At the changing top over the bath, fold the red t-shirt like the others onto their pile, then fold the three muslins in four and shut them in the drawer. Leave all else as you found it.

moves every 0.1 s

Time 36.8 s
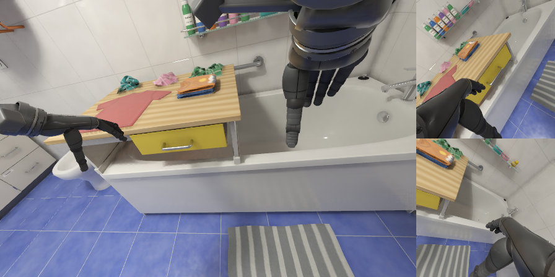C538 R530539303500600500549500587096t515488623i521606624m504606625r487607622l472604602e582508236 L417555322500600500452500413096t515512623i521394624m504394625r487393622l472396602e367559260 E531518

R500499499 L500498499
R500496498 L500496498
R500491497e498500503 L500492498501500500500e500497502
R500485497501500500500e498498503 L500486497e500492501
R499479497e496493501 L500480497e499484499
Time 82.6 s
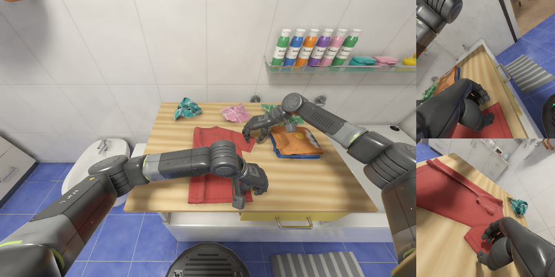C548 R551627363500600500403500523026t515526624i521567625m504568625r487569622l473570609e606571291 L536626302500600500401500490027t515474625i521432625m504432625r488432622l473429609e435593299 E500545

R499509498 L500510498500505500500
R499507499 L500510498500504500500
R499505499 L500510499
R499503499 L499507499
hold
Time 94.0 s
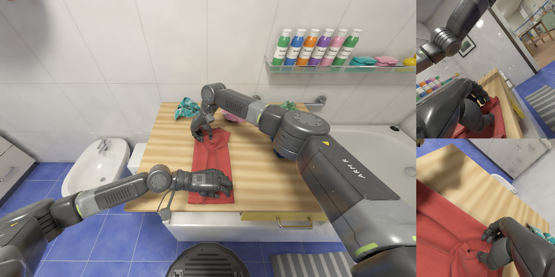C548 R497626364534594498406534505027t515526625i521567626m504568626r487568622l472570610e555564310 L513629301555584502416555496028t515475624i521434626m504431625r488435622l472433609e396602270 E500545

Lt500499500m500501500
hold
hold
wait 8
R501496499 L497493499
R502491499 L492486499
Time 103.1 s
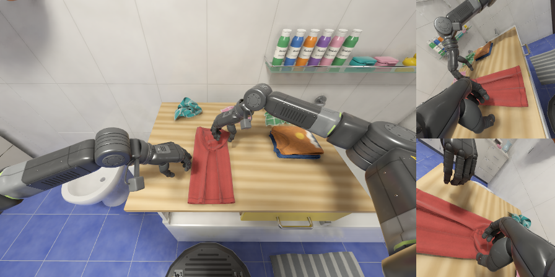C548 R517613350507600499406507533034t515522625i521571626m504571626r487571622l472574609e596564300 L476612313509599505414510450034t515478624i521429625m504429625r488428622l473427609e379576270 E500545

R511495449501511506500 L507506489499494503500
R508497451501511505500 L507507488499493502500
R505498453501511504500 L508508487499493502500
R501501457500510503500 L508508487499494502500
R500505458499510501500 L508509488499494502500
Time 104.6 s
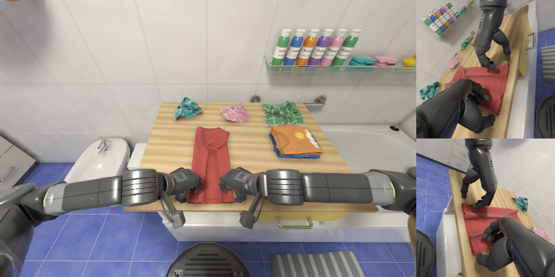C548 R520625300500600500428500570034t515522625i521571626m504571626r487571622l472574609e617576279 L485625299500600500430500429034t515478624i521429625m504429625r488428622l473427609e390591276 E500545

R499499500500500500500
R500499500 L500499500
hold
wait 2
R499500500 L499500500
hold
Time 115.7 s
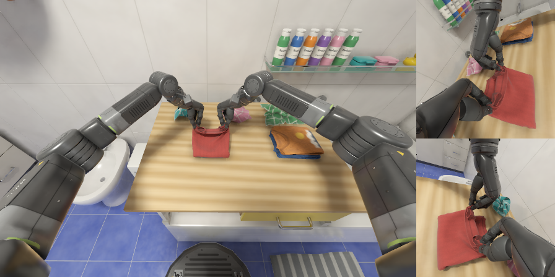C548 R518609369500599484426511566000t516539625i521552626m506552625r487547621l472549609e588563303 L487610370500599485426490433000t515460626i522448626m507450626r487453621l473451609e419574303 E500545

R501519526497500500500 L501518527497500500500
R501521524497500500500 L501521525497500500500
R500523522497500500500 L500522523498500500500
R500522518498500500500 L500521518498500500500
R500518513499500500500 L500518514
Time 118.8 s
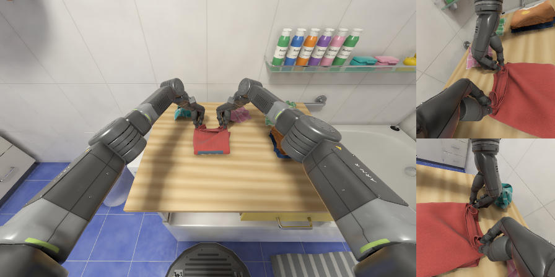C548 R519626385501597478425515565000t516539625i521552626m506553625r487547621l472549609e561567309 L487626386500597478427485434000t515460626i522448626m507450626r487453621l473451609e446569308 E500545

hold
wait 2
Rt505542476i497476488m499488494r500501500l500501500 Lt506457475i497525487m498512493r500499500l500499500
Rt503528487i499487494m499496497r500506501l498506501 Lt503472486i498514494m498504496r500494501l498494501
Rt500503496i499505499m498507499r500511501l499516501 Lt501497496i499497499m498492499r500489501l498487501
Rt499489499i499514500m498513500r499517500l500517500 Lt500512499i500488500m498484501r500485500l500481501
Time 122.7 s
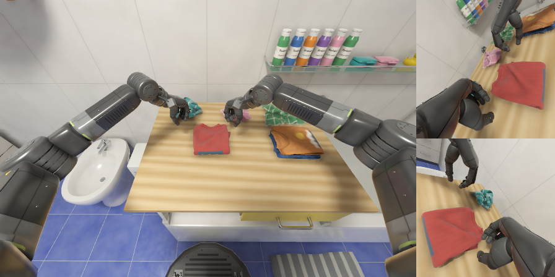C548 R526607371500600500442500582025t515527625i521567625m504566625r488567622l472569609e599562298 L471606371500600500436500423024t515472625i521434625m504434625r488433621l472431609e404573296 E500545

hold
hold
hold
R500499500 L500499500
R500500500 L500499501
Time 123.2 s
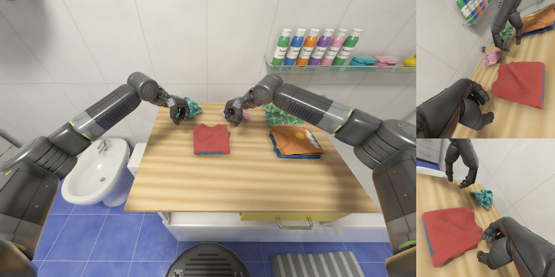C548 R526607371500600500442500582025t515527625i521567625m504566625r488567622l472569609e599562298 L471606372500600500436500423024t515472625i521434625m504434625r488433621l472431609e404573296 E500545

R500499500
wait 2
R500499499
R499499498t500497500i500503500m500504500r500504500l500504500
R495499495500502500500t500491500i500509500m500509500r500510500l500510500 L497498497
R489500491500505500500t500490500i500510500m500510500r500511500l500510500 L492496495500501500500
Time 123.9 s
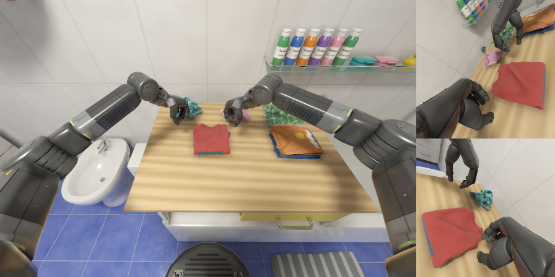C548 R526607370499600500443500582031t515524625i521570625m504570625r488570622l472572609e598562298 L471606372500600500436500423024t515472625i521434625m504434625r488433621l472431609e404573296 E500545

R481501485500510500500l500507500e494497504 L485494492500503500500
R475503480500513500500r500503500 L479493489500504500500
R472505478500514499500 L476493488500504500500
R473508479500515499500m500501500 L476493488500504500500
R476510481500515500500 L476492488500504501500
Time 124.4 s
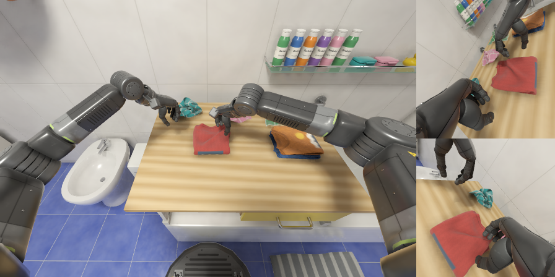C548 R514610362500600500462500592045t515517625i521577625m504577625r487578622l472579609e593562301 L461603367501600500431501427024t515472625i521434625m504434625r488433621l472431609e396572291 E500545

R479511482500515500500 L476492488500504501500
R481513482500516500500 L477492488500504500500
R482516483500516500500 L477493488499504500500
R485519484500515500500 L477493488499504500500
R488520486500513500500e481511504 L479493489500504500500
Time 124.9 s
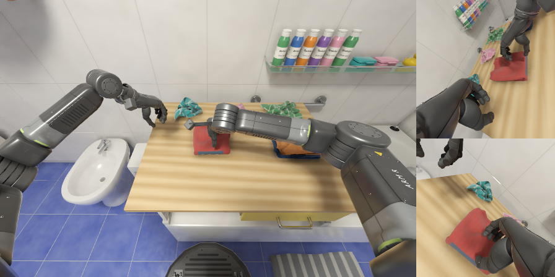C548 R504617353500600500488500599046t515516625i521577625m504578625r487578622l472579609e584568305 L449600361500600500426500432024t515472625i521434625m504434625r488433621l472431609e388571284 E500545

R492517490500510500500 L485494492500503500500
R495511494500507500500 L491495494500502500500
R499504497 L497497497
hold
hold
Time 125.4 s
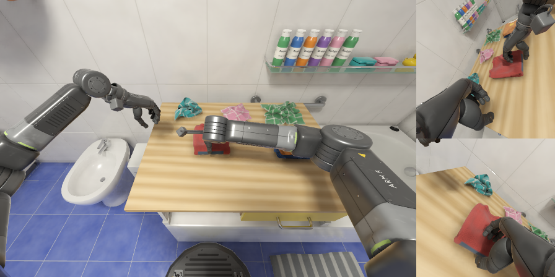C548 R502623351500600500499500600046t515516625i521577625m504578625r487578622l472579609e579571305 L444598359500600500424500435024t515472625i521434625m504434625r488433621l472431609e385570281 E500545

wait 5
L502499499
hold
hold
hold
R501501499501500500500
R501504499
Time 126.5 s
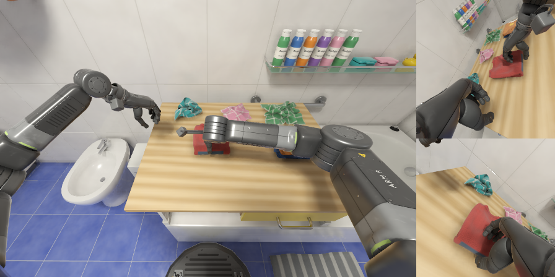C548 R502623351500600500499500600046t515516625i521577625m504578625r487578622l472579609e579571305 L444598359500600500424500435024t515472625i521434625m504434625r488433621l472431609e386570282 E500545

R501507499502500500500
R502508500502500500500
R501508500503500500500
R501508500503501500500
R501509499503500500500
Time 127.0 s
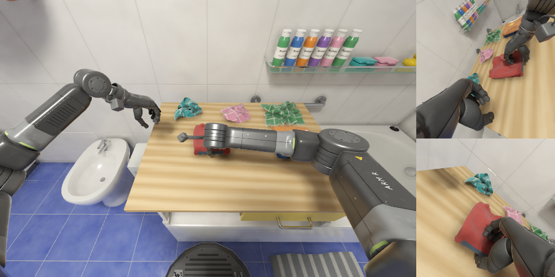C548 R502627351500600504499496600046t515516625i521577625m504578625r487578622l472579609e579574304 L444599359500600500424500435024t515472625i521434625m504434625r488433621l472431609e386570282 E500545

R502509500503500500500
R502507500
R501504500
R501502499501500500500
hold
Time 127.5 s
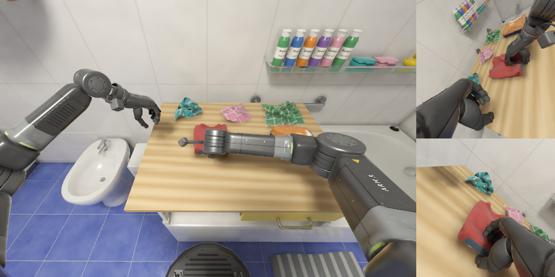C548 R502631352500600507499493600046t515516625i521577625m504578625r487578622l472579609e579576304 L444598359500600500424500435024t515472625i521434625m504434625r488433621l472431609e386570282 E500545

hold
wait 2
R501501500
R501502500
R501502499
R501502499
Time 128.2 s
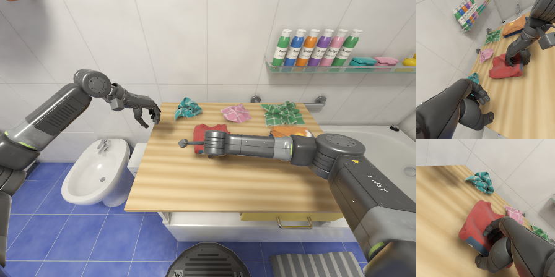C548 R502632352501600507499493600046t515516625i521577625m504577625r488578622l472579609e579577304 L444598359500600500424500435024t515472625i521434625m504434625r488433621l472431609e386570282 E500545

hold
Ri500501501
R501501499
R501502499
Ri499501500m500500501
R501502499
hold
Ri500501500m500501501
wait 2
R501502500t500505500i500495500m500495500r500495500l501495500
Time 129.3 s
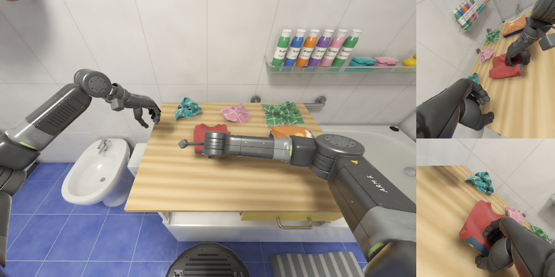C548 R502632352501600508499492600045t515516625i521577625m504577625r488578622l472579609e579577304 L444599359500600500424500435024t515472625i521434625m504434625r488433621l472431609e386570282 E500545

R501502501498500500500
R501502502t500505500i500495500m500495500r500495500l500495500
R501502502t500505500i500495500m500495500r500495500l500495500
R501502501498500501500t500504500i500495500m500495500r500495500l500495500
R501502501t500505500i500495500m500495500r500495500l500495500
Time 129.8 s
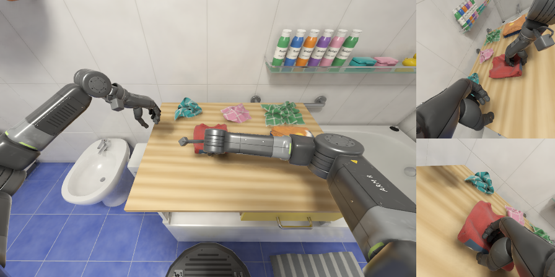C548 R502632354500600507499493600030t515524625i521569626m504569625r488570622l473571609e579577304 L444599359500600500424500435024t515472625i521434625m504434625r488433621l472431609e386570282 E500545

R502503501497501500500t500505500i500494500m500495500r500495500l500495500
R501503501t500505500i500494500m500496500r500495500l500495500
R501503501498500500500t500505500i500494500m500496501r500495500l500495500
R501503501498500500500t500505500i500494500m500496501r500495500l500495500
R502503501t500505500i500494500m500496501r500495500l500495500
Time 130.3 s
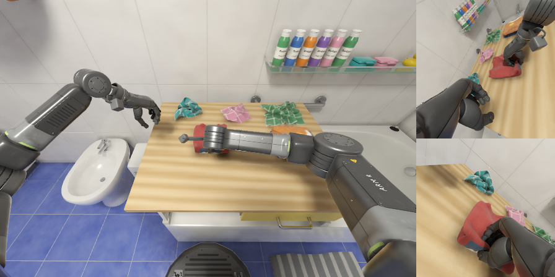C548 R502632355500600505500495600018t515530625i521563626m504563625r488562622l472563609e578576304 L444598359500600500424500435024t515472625i521434625m504434625r488433621l472431609e386570282 E500545

R501503501497500500500t500506500i500493500m500495500r500495500l500495500
R501503501t500507499i500493499m500495500r500495500l500495500
R501503501t500507499i500492499m500495500r500495500l500495500
R501503501498500501500t500507499i500492499m500495500r500494500l500495500
R501503501m500495500r500494500l500495500
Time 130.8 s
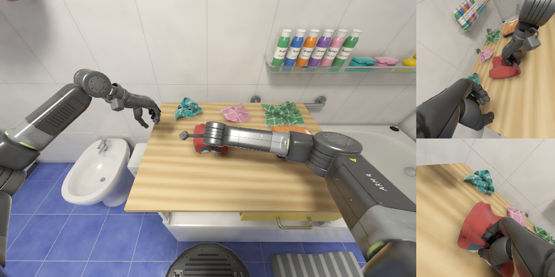C548 R502632357500600502500498600007t515534625i521556626m504557626r487555622l472555609e577576305 L444599359500600500424500435024t515472625i521434625m504434625r488433621l472431609e386570282 E500545

R501503500498500500500t500502499i500498499m500494500r500494500l500495500
R501503499m500494500r500494500l501494500
Rm500494499r500495499
Rt501511497i500494498m501497498l501498500
Rt503527490i499486495m501494496
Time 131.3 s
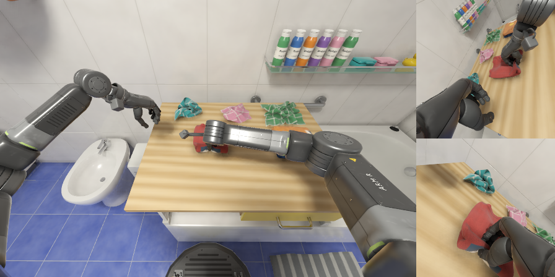C548 R502632357500600501499499600006t515532625i521555625m504552626r487548622l473549609e577576305 L444599359500600500424500435024t515472625i521434625m504434625r488433621l472431609e386570282 E500545

Rt505540481i499479491m501491494r500499500
R501502498t506543477i498477489m501489494
hold
Ri499476488m501488494
Rl500499500
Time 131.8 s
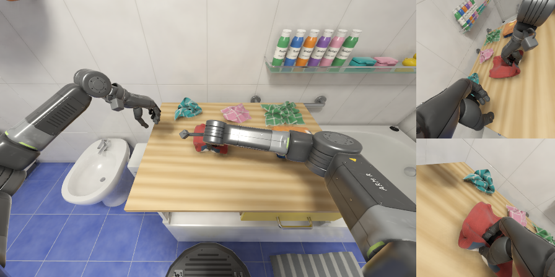C548 R502632357500600501499499600001t515537624i522554626m504553625r487548622l473549609e577576305 L444598359500600500424500435024t515472625i521434625m504434625r488433621l472431609e386570282 E500545

hold
hold
R501500499m501487494
R501497499
R501491500499500500500t506540478
R501485502t506540478i497475488
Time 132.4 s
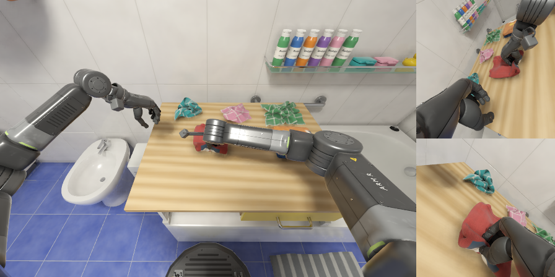C548 R502630357500600500499500600000t515539624i522555626m501551625r487547622l473548609e577575305 L444599359500600500424500435024t515472625i521434625m504434625r488433621l472431609e386570282 E500545

R500480503 L501498498
R500479504i497473488
R501479505i497472487m504489494
R502480506499500500500
R501480507m503488494
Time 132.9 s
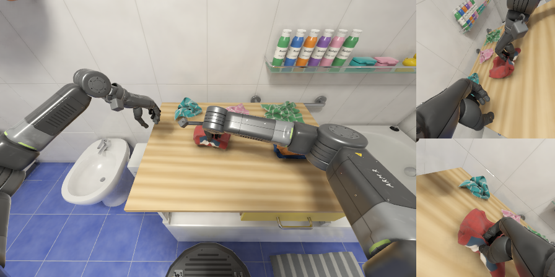C548 R502621360500600500500500600000t518540624i522556627m507552626r487547622l473548609e577570306 L444598359500600500424500435024t515472625i521434625m504434625r488433621l472431609e385570281 E500545

R501481507t503539477
R501481508
R502481509e498488503
R502481509e498487503
R502484509
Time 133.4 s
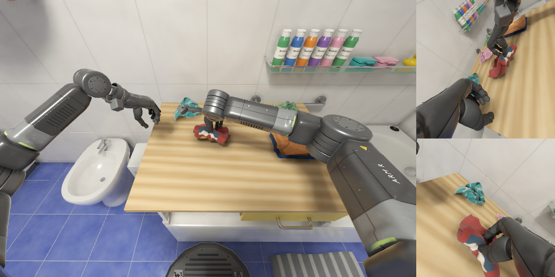C548 R502611365500600499499501600000t519540624i523556627m508552626r487547622l473548609e576565308 L444598359500600500424500435024t515472625i521434625m504434625r488433621l472431609e385570281 E500545

R501488507
R501492504
R501495501
hold
hold
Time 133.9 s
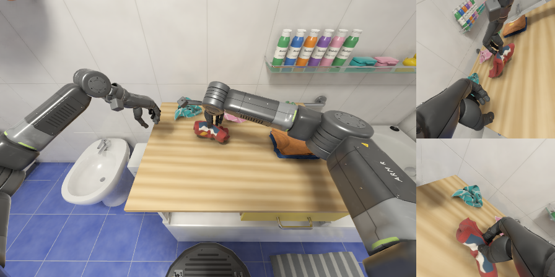C548 R502608367500600499499501600000t519540624i523556627m508552626r487547622l473548609e575563308 L444598359500600500424500435024t515472625i521434625m504434625r488433621l472431609e385570281 E500545

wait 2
R501498500
R501496501
R501492502
R501488502
R501484504501501500500
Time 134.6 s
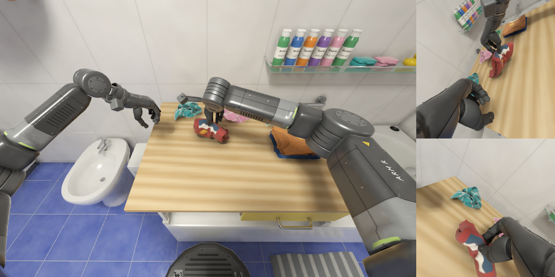C548 R502605368500600499500501600000t519540624i523556627m508552626r487547622l473548609e574562308 L444598359500600500424500435024t515472625i521434625m504434625r488433621l472431609e385570281 E500545

R502481506
R502479507500502500500
R503476508
R503474507501502501500
R504473506501502501500
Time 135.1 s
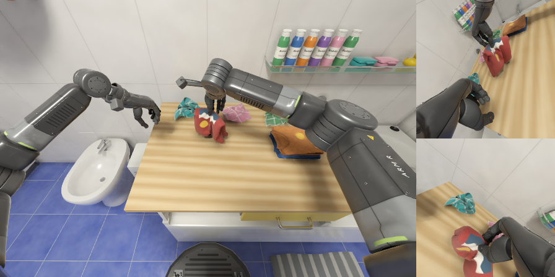C548 R503594372500600500503500600000t519540624i523556627m508552626r487547622l473548609e573557309 L444598359500600500424500435024t515472625i521434625m504434625r488433621l472431609e385570281 E500545

R505475504501504500500e496483502
R506478502500506500500 Le499496501
R509480499500508500500
R512482497500510500500
R515483496500512500500
